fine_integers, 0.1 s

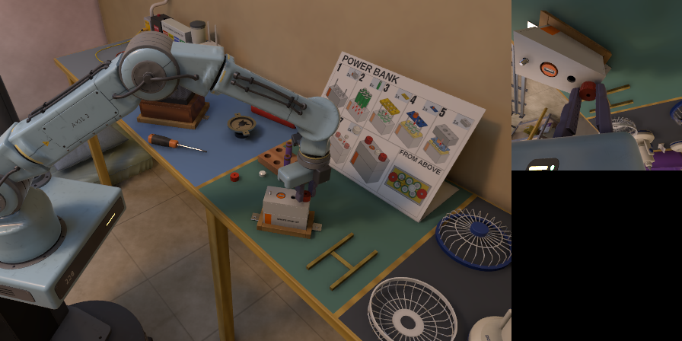R 667 211 103, 0 0 -100, 73 68 0, 22. Base. Camera 706 -486 725, -18 76 -63, 97 23 0
66727,21099,10327,12527,28798,-55,2206,0,0,0

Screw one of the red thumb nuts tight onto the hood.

66941,20635,10127,19452,24667,-58,1264,-1,-4,1
